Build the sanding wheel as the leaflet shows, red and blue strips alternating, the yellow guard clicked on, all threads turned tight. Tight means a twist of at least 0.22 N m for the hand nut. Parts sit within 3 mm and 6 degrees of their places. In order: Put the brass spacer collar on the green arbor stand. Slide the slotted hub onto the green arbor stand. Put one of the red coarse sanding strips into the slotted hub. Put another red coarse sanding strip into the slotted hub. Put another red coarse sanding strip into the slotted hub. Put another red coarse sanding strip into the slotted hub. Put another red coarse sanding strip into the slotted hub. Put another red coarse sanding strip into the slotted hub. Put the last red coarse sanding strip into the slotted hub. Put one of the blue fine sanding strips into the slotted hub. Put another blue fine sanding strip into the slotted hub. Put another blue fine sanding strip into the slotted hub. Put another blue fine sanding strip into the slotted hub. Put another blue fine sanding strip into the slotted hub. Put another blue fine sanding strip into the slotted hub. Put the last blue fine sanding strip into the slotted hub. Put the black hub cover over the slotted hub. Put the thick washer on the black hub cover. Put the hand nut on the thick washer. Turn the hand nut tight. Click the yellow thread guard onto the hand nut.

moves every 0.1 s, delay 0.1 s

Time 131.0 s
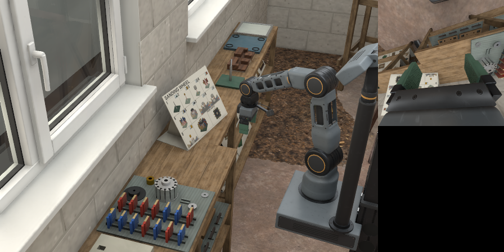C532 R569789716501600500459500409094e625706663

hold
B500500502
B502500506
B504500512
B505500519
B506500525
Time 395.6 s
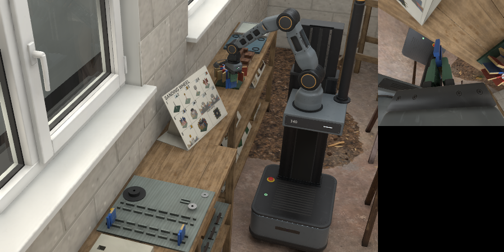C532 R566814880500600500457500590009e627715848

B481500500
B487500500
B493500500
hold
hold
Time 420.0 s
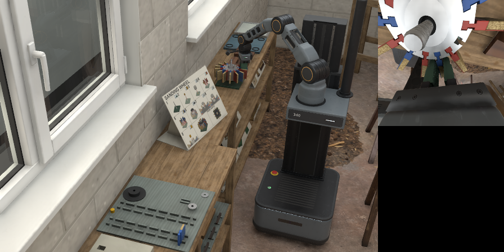C532 R589834956500600499489501599014e630739898

R497479485500498500500
R493484471500496500500
R489489455500493500500
R487494443500491500500
R485498436500490500500
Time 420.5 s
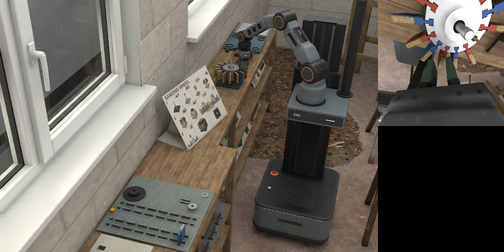C532 R586826945500600499483500599026e631730889

R485501434500490500500
R485502434500490500500
R485503434499490500500
R485504434499490500500
R485504434499490500500
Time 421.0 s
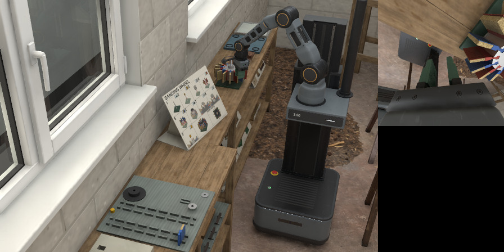C532 R578826910500600500465500594026e630720872

R485504434499490500500
R484505434499490500500
R484505433499490500500
R484505433500490500500
R485504434500490500500
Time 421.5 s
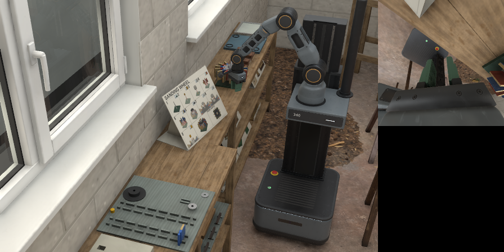C532 R570828874500600500448500585026e626717857

R485505433499489500500
R485505434499490500500
R485505434499490500500
R484505433499490501500
R484505433499490501500
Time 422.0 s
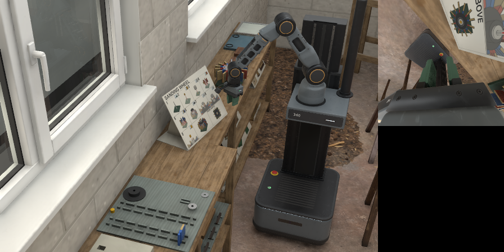C532 R563831840500600501433500574026e621720842

R484505434499490500500
R485504434499490500500
R485505433499490500500
R485505433499490500500
R484505432499490500500
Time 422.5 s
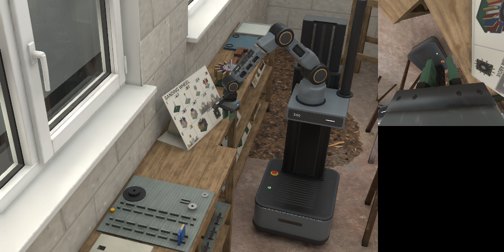C532 R555833804500600500420500560026e615728826

R484505433500490500500
R485505434500489500500
R485505434499490500500
R485505437499491500500
R486505442499491501500
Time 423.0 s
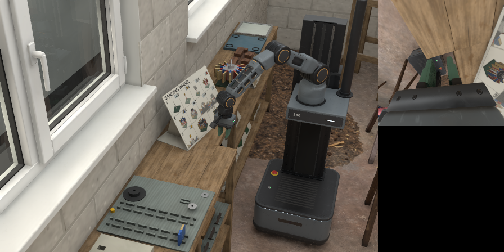C532 R547836769500600500410500544026e610744808

R489504455499493501500
R493503470499495500500
R496501486
R498501495
hold
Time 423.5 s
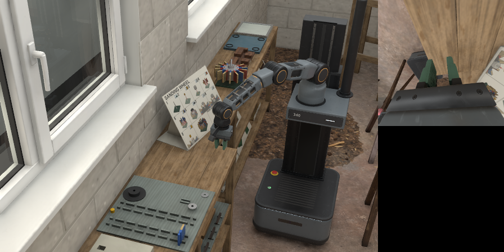C532 R542837749500600500406500534026e607764798

hold
R500500500
B504500500
B511500500
B519500500
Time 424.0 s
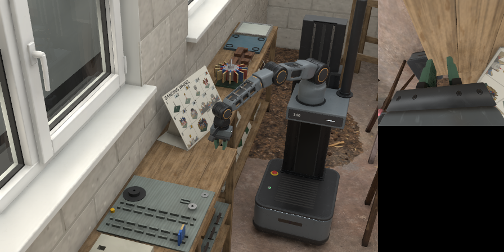C532 R542837748500600499406500534026e607764798

B527500501
B534500501
B541500502
B547500502
B553500502
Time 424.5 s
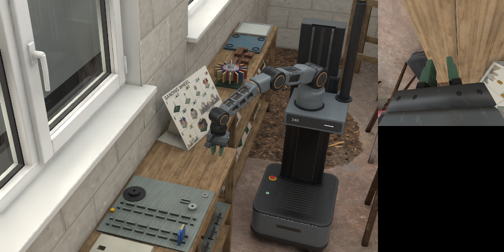C532 R537837733500600499406500534026e602764783

B559500502
B563500502
B567500502
B570500503
B572500503
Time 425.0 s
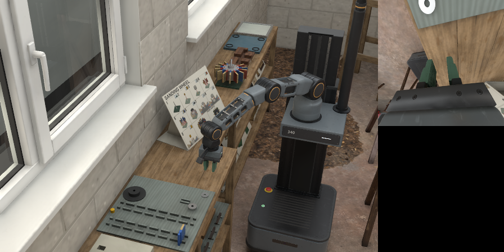C532 R527837702500600499406500533026e591764752

B572500503
B573500502
B572500502
B569500503
B567500503
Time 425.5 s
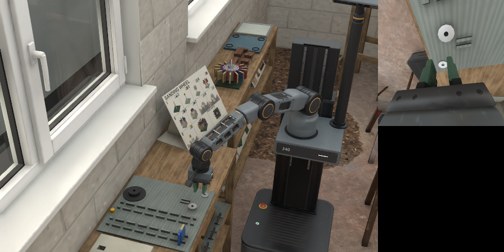C532 R515837664500600500405500532026e579764715

B564500502
B559500502
B554500502
B549500502
B542500501
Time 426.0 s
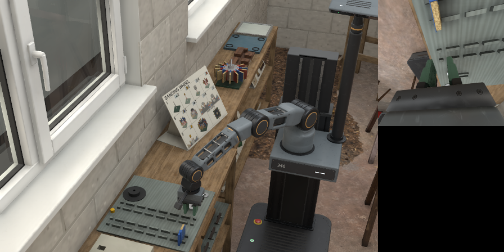C532 R506837632500600500405500532026e569764683

B535500501
B528500501
B520500501
B512500500
hold
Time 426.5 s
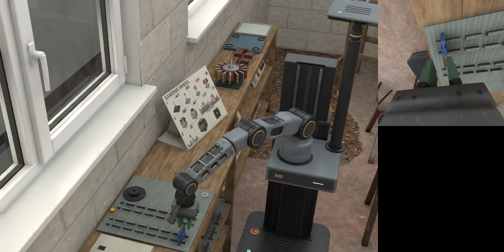C532 R501837614500600500405500531026e564764666

hold
R499501501 B500500500
R496505503500501500500
R493511505500502500474
R494515505500502500500
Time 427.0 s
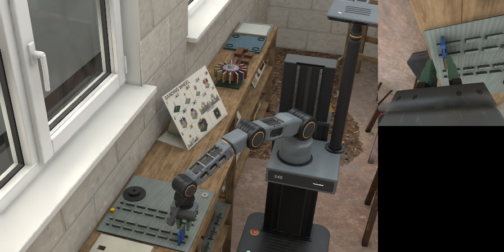C532 R500838613500600500405500531026e563765665

R497515503
R499510501
hold
hold
hold
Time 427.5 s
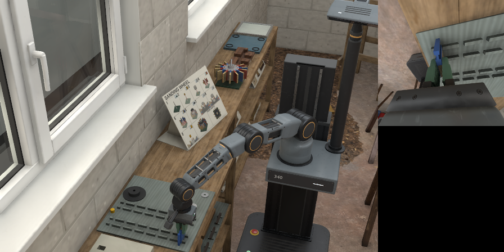C532 R498844615500600499406500533010e562769665

hold
R501492501
R501484506
R504480519500501500500
R508484534
R512488549500501500500
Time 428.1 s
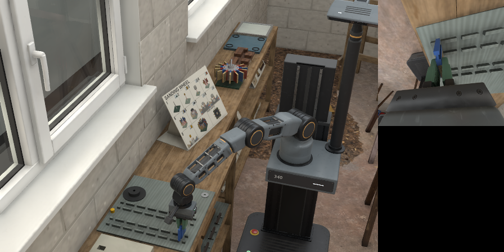C532 R499839619500600500406500534009e563761667

R514492559500502500500
R515495564
R515496565501502499500
R515497565501502499500
R515497566501502500500
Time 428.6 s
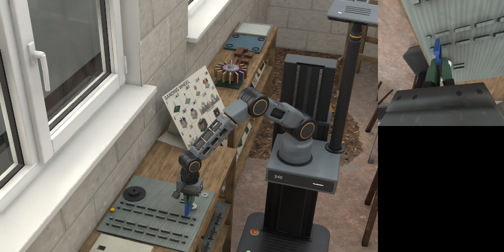C532 R506834649500600499407500536009e567736683

R516496565500502500500
R515495564
R515495564501502499500
R515496566
R515495565501502500500
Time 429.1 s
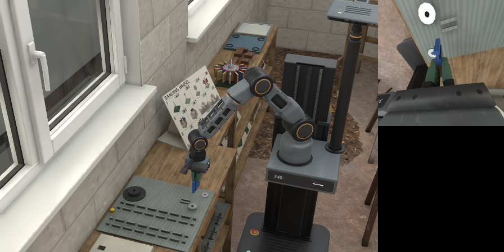C532 R514832684500600498408501540009e573723700

R514495564501502500500
R514495562501502499500
R512496557
R510496545501501500500
R506497529
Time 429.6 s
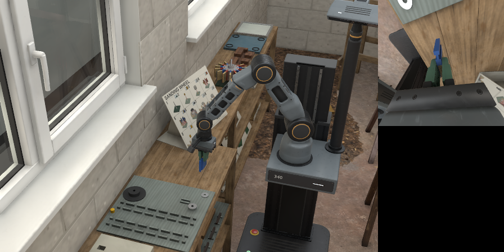C532 R522830717501600499410501543009e580718715

R503499515
R500500505500500499500
hold
hold
R500500500
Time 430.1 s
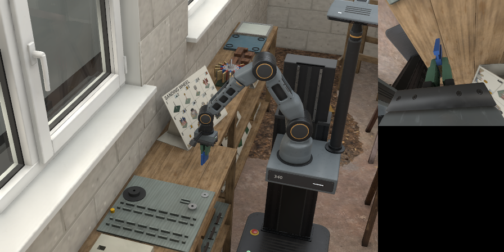C532 R524829725501600499410501543009e581717718

B496500500
B489500500
B481500500
B473500499
B466500499
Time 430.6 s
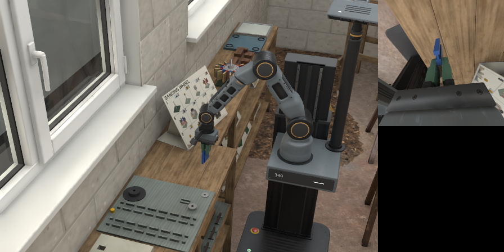C532 R525829729501600499410501543009e582717722

B459500499
B452500500
B446500500
B441500500
B437500499
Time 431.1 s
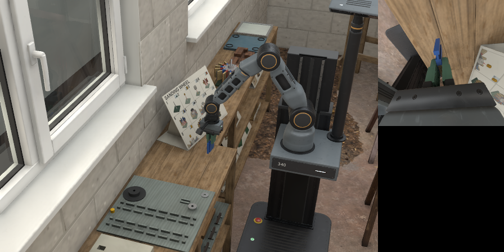C532 R533829751501600499410501543009e589717744

B434500499
B430500499
B428500500
B427500500
B428500500
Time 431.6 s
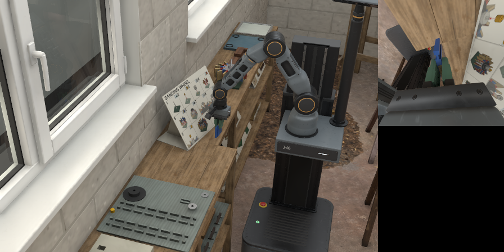C532 R544829785501600499410501544009e600717779

B429500499
B431500499
B433500499
B437500500
B440500500
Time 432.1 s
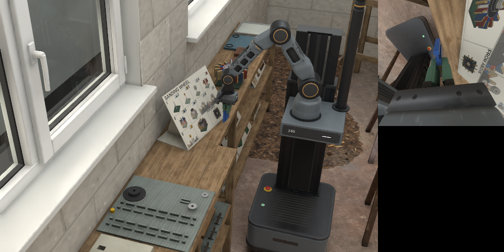C532 R556829821501600499410501544009e612717814

B446500500
B452500500
B459500500
B465500500
B473500500
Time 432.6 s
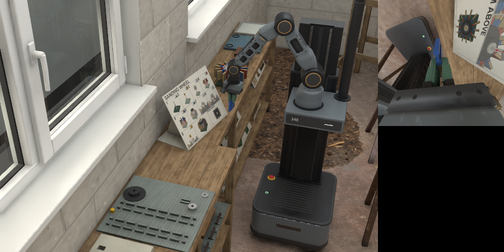C532 R564829848501600499410501544009e621717841

B481500500
B488500500
hold
hold
hold
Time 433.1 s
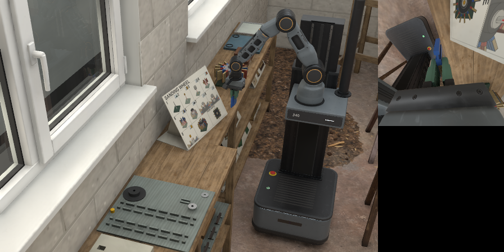C532 R567829857501600499410501544009e624717850

hold
R503497512
R505494525
R509491540500501500500
R511488551
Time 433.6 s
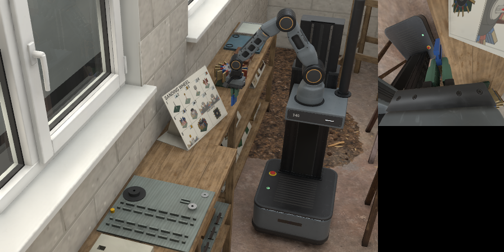C532 R568828862501600499410501544009e625716852

R513487559501501499500
R514486562501502498500
R513486563
R513487563501501499500
R513488564501501499500
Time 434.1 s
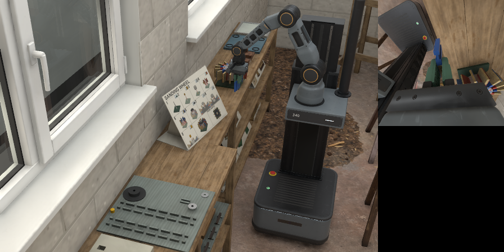C532 R575821892502600499411503546009e630715863

R513488563501501498500
R512489563501502498500
R512491564
R511494564501501499500
R510496565502501498500
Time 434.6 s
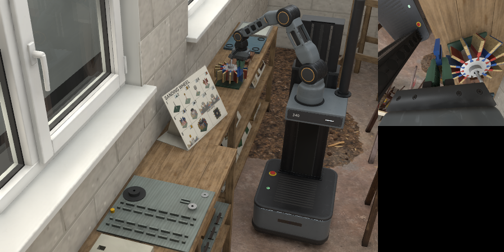C532 R581815926504600499412504548009e631720877

R508499565
R505501565501502499500
R499505560500503501500
R493508554500503502500
R488509537500502503500
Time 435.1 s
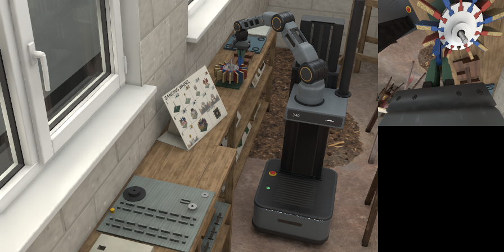C532 R585815960506600499414505551009e628737895

R486507521500502504500
R490504509500501503500
hold
hold
hold
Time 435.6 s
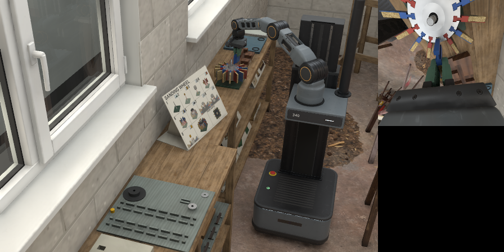C532 R580818971501600498415502553009e626750903

R499506500
R500513501500501501500
R500523501
R500529500
R500531500
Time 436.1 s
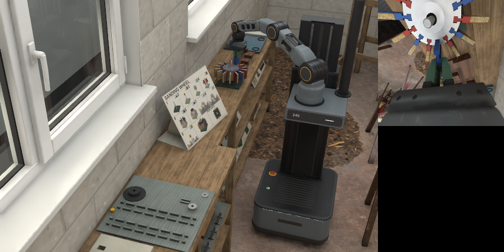C532 R580823971500600498416501554009e625752904

R500527500500499500510
R500517500500499500505
R500507500
hold
hold
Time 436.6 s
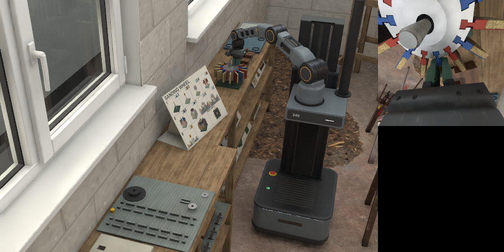C532 R580834971500600498415501553013e624757906

hold
hold
hold
hold
R501489499500500500540
R502478496500501500540
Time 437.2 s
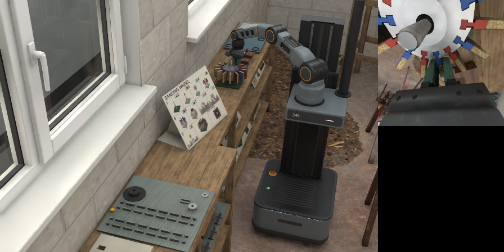C532 R580834971500600498415501553014e624757906

R507474487500501500540
R512477475500501500540
R516481459500501500540
R517487445500501500540
R510494437
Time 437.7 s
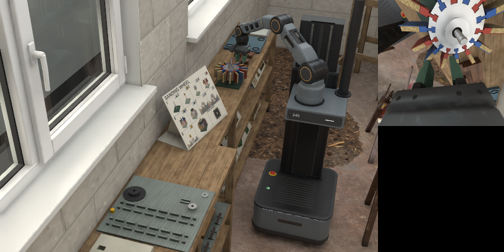C532 R585823957500600499416501555041e628739898

R500499435500499499500
R493502437
R489503441499499500500
R490503456
R492502471
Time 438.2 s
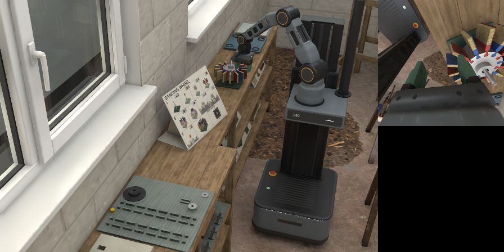C532 R584822925500600499416501554067e632722879

R495501485
R498500495500499500500
hold
hold
hold
B502500500
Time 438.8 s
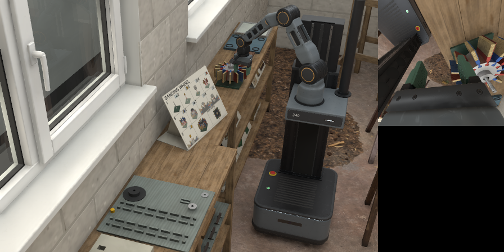C532 R583823920500600499415501553067e631720875

B507500500
B513500500
B519500500
B524500499
B529500499
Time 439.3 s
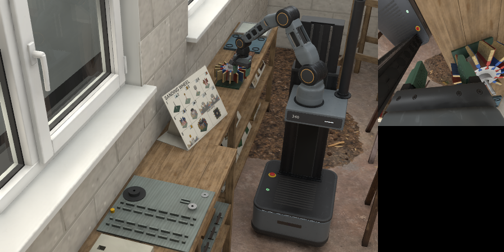C532 R581823915500600499415501553067e630720871

B535500500
B540500500
B544500500
B549500499
B553500499
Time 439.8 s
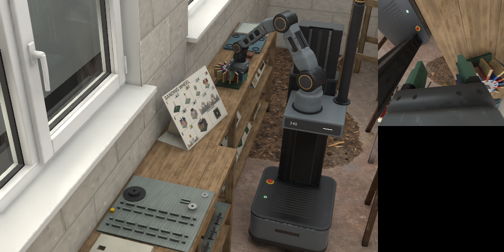C532 R575823897500600499415501553067e624720852

B556500499
B560500499
B564500499
B566500499
B568500499
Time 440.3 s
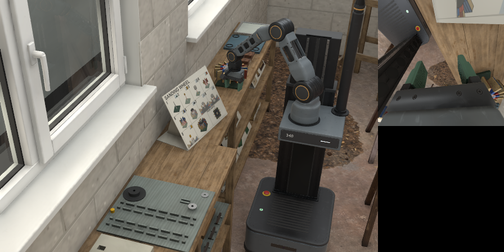C532 R566823868500600499416501554067e614720823

B571500499
R499500498 B573500499
B573500499
B575500499
B575500499
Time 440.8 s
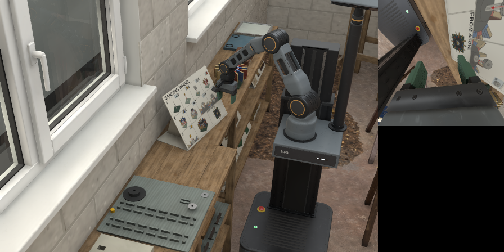C532 R553823832500600499416501554067e602720787

B575500499
B576500499
B574500499
B573500499
B571500499
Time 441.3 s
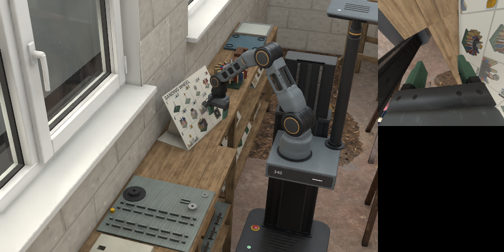C532 R540823794500600499416501554067e589720749

B570500499
B568500499
B565500500
B562500500
B558500499
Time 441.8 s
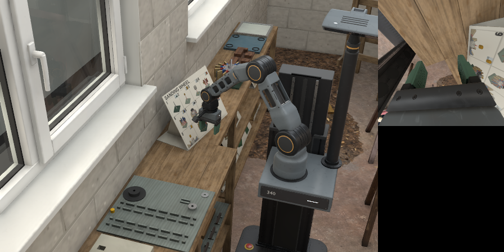C532 R528823759500600499416501554067e576720714

B553500499
B550500499
B546500500
B542500500
B536500500
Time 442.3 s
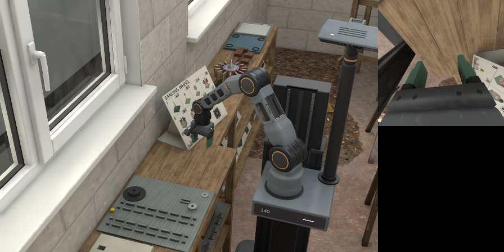C532 R519823732500600499416501554067e567720687

B531500499
B526500499
B521500500
B516500500
B510500500
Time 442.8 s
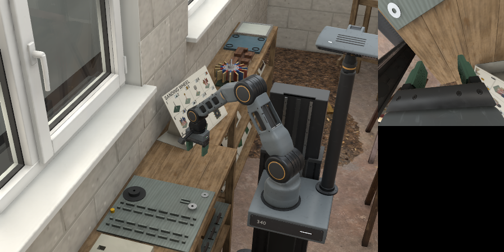C532 R514823717500600499416501555067e562720672

B505500500
hold
hold
R490503495
R477508490
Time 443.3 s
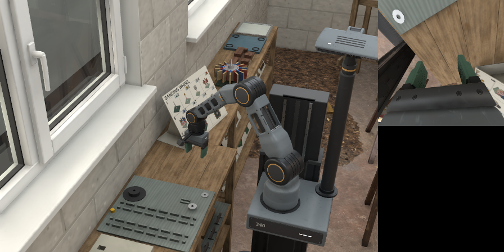C532 R513823714500600499416501555067e561720669

R463513483
R453516479
R447518476
R444519474
R444519474500499501500
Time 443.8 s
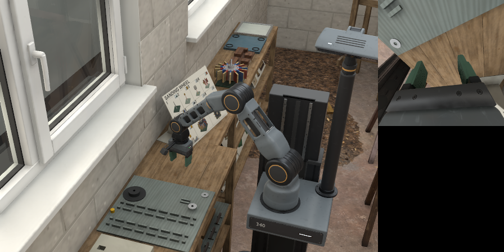C532 R493830705501600499416501555067e548728669

R444519474
R442520474
R443519474
R446518475
R451517478501499501500
